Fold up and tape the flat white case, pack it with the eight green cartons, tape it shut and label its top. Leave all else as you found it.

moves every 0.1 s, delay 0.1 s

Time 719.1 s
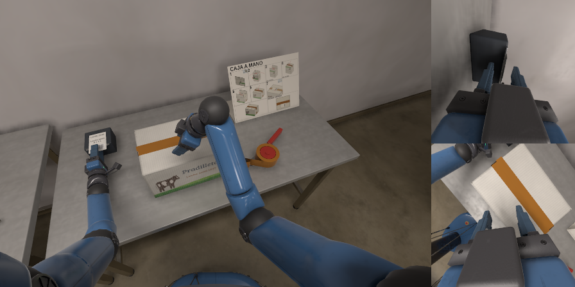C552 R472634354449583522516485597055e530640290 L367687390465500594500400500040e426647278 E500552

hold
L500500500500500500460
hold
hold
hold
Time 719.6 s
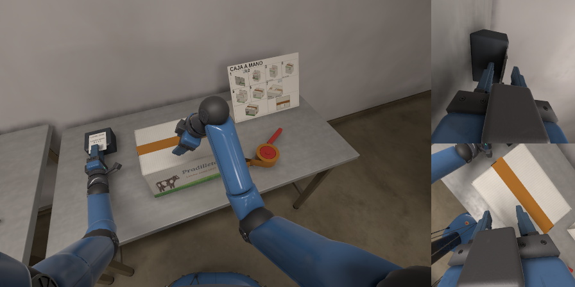C552 R472634354449583522516485597055e530640290 L367687390465500594500400500038e426647278 E500552

L500499499
hold
hold
hold
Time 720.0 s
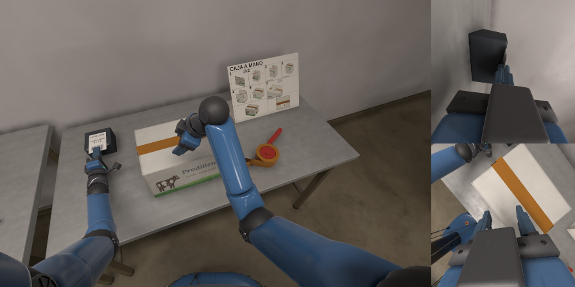C552 R472634354449583522516485597055e530640290 L366687390465499594500400499000e426647278 E500552

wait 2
R494504508498499498471 L500498499
R489508516495498496500 L500495498
R488509518493498493500 L501490497
R490508515493498492500 L502485495
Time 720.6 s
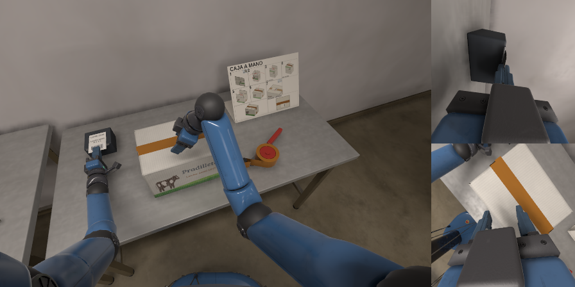C552 R469636358451585518514488598051e528637293 L366686390465500594500400500000e426648277 E500552

R494503508496498495500 L504481491
L506480487500501500500
R501499499 L512474487503504501500
L518466490506509501500
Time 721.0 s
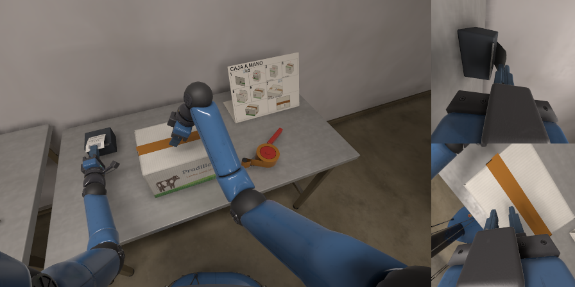C552 R467638362457590510511494599026e525631299 L368679386465500594500400500000e431651269 E500552

L529458494509517502500
L539451498512524503500
L545448497512528503500
L549447493510531504500
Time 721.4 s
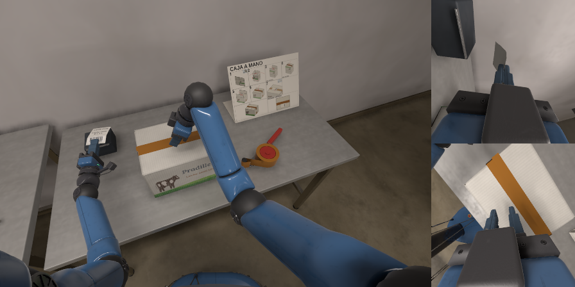C552 R467638362457590511511494599026e525631299 L380661384488487599501401487000e434654263 E500552

L552449487506533506500
L553454482502534508500
L556463477498535510500
L559472473494536511500
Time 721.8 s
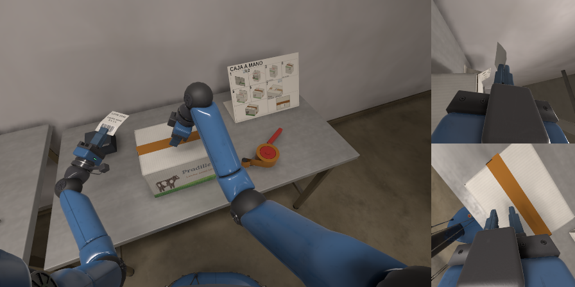C552 R467638362457590511511494599026e525631299 L402640378535480591501402479000e433653263 E500552

L561486470490534511500
L564497469487532511500
L565507470485530510500
L561514471485528509500
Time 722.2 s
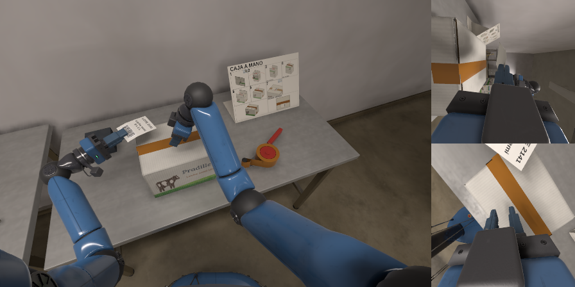C552 R467638362457590511511494599026e525631299 L429633366576501565509401491000e431652266 E500552

L549515476488522507500
L534512483491515504500
L518506491495508502500
L506501497
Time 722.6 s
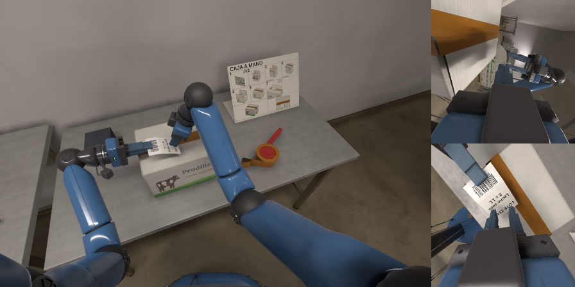C552 R466638362457590511511494599026e524631299 L449639356591520536519402506000e434652269 E500552

hold
L500500500500501500500
hold
R500501500
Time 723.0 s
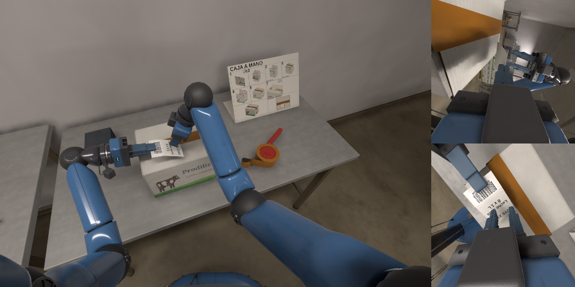C552 R467638362457590511511493599026e525631299 L451640355592521533520402507000e434652269 E500552

R500504500499500499500 L501505499
R500508499498500497500 L500511499
R500512499496499495500 L500518500
R500515500496498494500 L500523500
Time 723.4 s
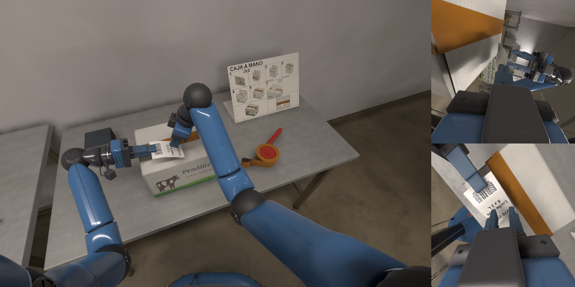C552 R466640362459591509511495599026e524631299 L451642355592521533520402507000e435652269 E500552

R500519501497499495500 L500524500
R500522500497500497500 L500520500
R501523499 L500512500
R501522499 L500505500
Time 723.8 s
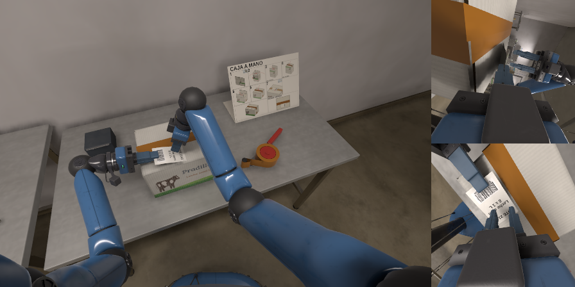C552 R466649362465594503509500600026e523630299 L451652355592521533520402507000e436653267 E500552

R501518500
R500512500 L500499500
R500507500 L500497500
L500497500500500500514
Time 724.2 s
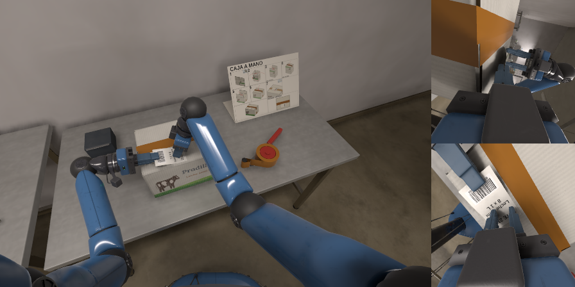C552 R466656362465594503510500600026e524632297 L451653355592521533520402507000e436653267 E500552

R500504500500500499500
hold
hold
hold
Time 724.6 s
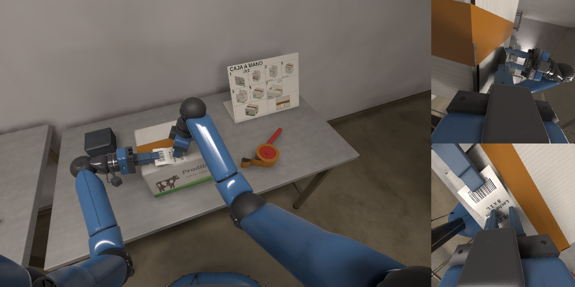C552 R466656362466594503509500600026e524632297 L451653355592521533520402507001e436653267 E500552

hold
L499500500
L496499498
L492499497
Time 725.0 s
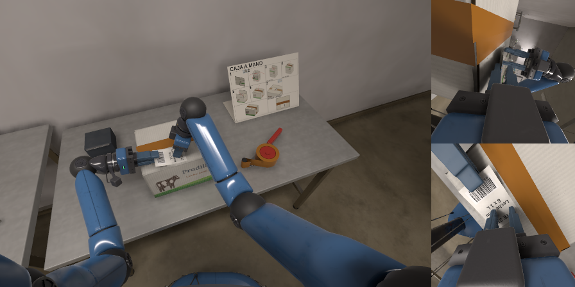C552 R466656362466594503509500600026e524632297 L451652355592521533520402507014e436653267 E500552

L486500496
L481499494
R497504499 L479497493
R493504498 L477496492
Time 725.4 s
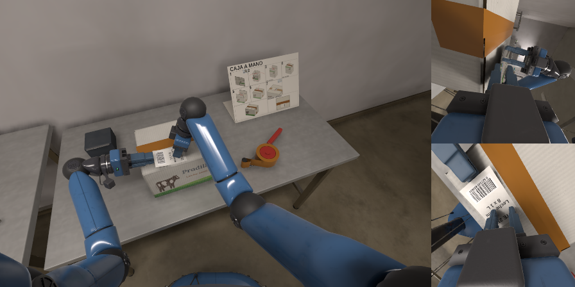C552 R466656362466594503509500600026e524632297 L445652353592521533520402507014e434653267 E500552

R486504495 L472492491500499500500
R479504493 L467488489501497499500
R476503491 L466487489502494498500
R475504491 L468488490502492498500
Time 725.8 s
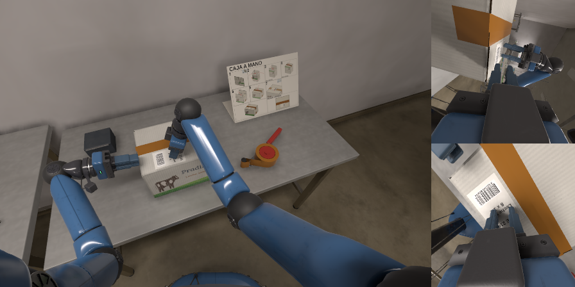C552 R462656361466594503509500600026e521631297 L433648349591520535519402507014e429652267 E500552

R475504492 L479492493
R476504492 L490497497501498499500
R476503493
R478502493
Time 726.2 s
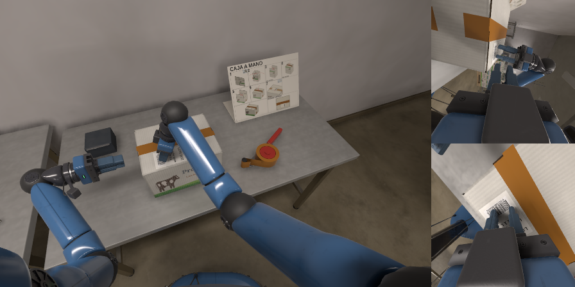C552 R453656358467594503509500600026e517630296 L424645346589517543517402506014e427652265 E500552

R482495495
R486487496
R494482498
R499484500500500501500
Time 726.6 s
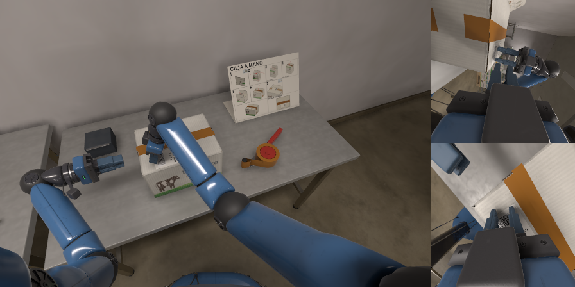C552 R446654354467594503509500600026e513627295 L424645345589517543516402506014e428652265 E500552

R501490501
hold
R501500500
hold
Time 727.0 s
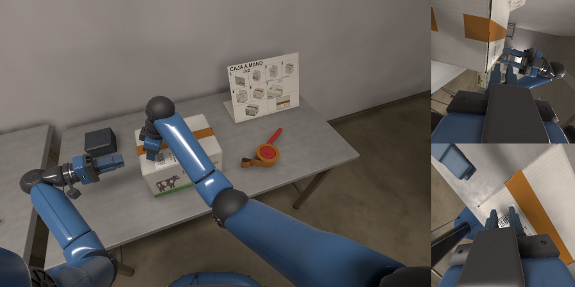C552 R446650355466594503509500600026e512626296 L424645345589517543516402505014e427652265 E500552

R501499499500500500540 L499498500500499500540
R508496496502500502540 L498489501501498499540
R518494492503501505540 L496478501501497499540
R531489486505501509540 L493464500501497499540
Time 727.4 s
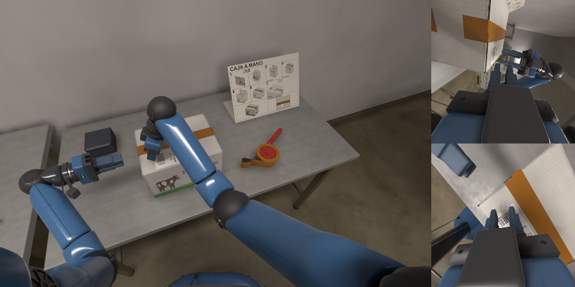C552 R447649354465594504509499600026e514627295 L424643346588516544516401505014e428652265 E500552

R541484481507501511540 L491455499501498499540
R547482478508502512540 L492463499500500500540
R548482477508502512532 L495479498500501500540
R548482476508503511500 L498491499500501500534
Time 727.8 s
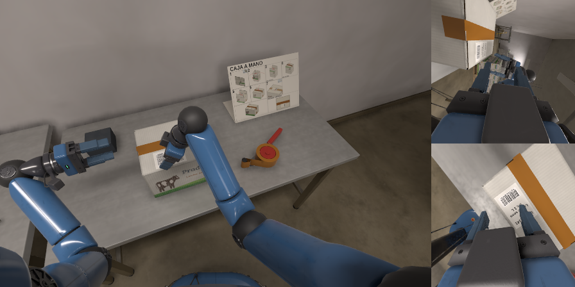C552 R463643347451586514513491599076e528641286 L420627346587516547515401505060e423650268 E500552

R548481476508503510500
R548481475508503509500
R546482475507503507500
R537485480505502505500
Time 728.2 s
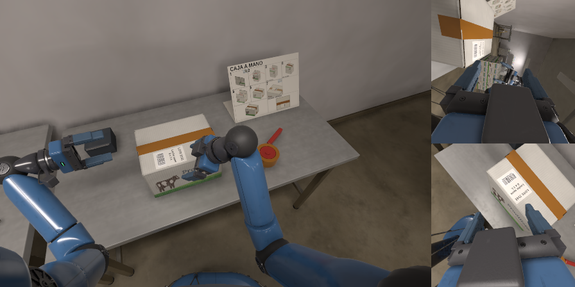C552 R485634336439575527519480596093e543651272 L420625345587516546515401505094e422649269 E500552

R524490487503502503500
R512495494
R503499499500500500500
hold
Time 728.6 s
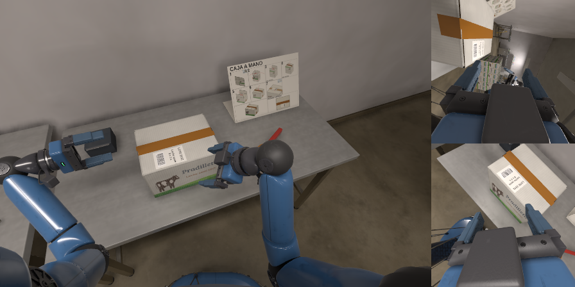C552 R496630329436570533524476594093e549654266 L420625346587516546515401505094e421649269 E500552

hold
hold
hold
hold
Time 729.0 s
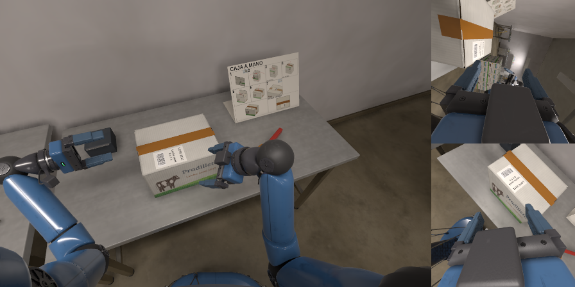C552 R496630329436570533523476594093e549654266 L420625345587516546515401505094e422649269 E500552

L501500499
hold
hold
L500499500
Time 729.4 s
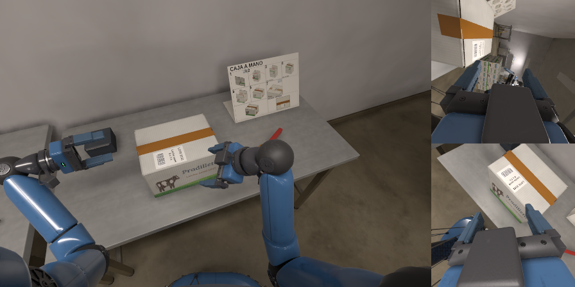C552 R496630329436570533523476594093e549654266 L420625345587516546515401505094e422649269 E500552

hold
hold
hold
hold
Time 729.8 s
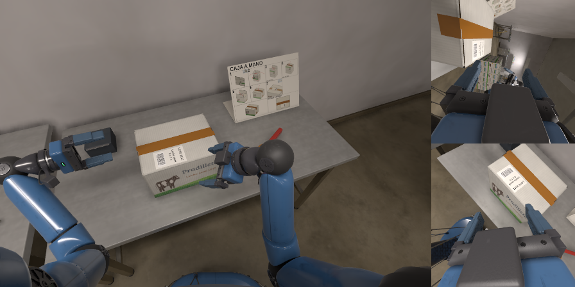C552 R496630330436570533523476594093e549654266 L420625345587516546515401505094e422649269 E500552

hold
hold
hold
hold
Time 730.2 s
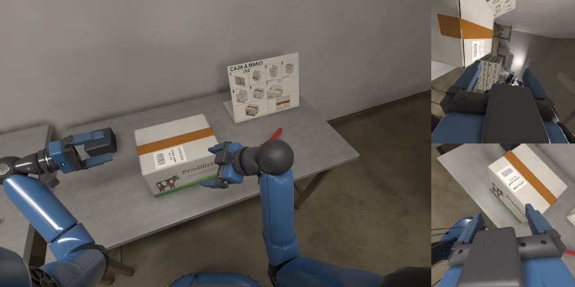C552 R496630330436570533523476594093e549654266 L420625345587516546515401505094e422649269 E500552

done
